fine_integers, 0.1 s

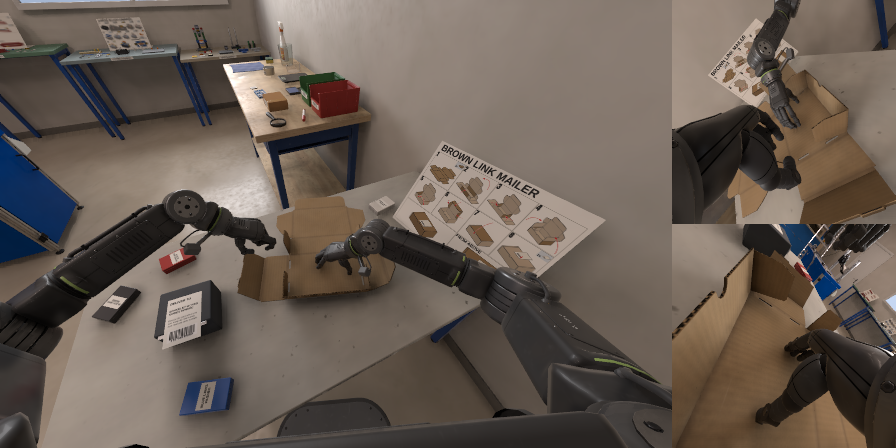R 492 -26 13, 1 2 -100, 31 95 2, 81, tips 13 -8 103, 18 90 104, 3 91 105, -10 89 102, -23 88 86. L 486 166 132, 1 -8 -100, -13 99 -8, 15, tips 14 -20 90, 14 -59 92, 6 -37 62, -9 -34 55, -18 -33 50. Base. Camera 131 -4 609, 68 -5 -74, -7 -100 0
49168,-2553,1299,4945,30911,297,8060,1309,-799,10279,1772,8960,10404,332,9056,10483,-1009,8949,10245,-2323,8815,8552,48564,16560,13249,-2088,31257,-1307,1478,1428,-2037,9016,1443,-5896,9159,554,-3655,6239,-861,-3359,5503,-1803,-3275,4977,0,0,0

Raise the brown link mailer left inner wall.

48960,-2880,338,4952,31053,-195,7045,1374,-615,10319,1723,8981,10407,433,7394,10697,-1009,8963,10241,-2316,8838,8578,48800,19295,11173,-3044,30969,-2328,2002,1323,-1568,9016,1337,-6316,9160,552,-3656,6248,-872,-3347,5466,-1797,-3246,5056,0,-4,-3
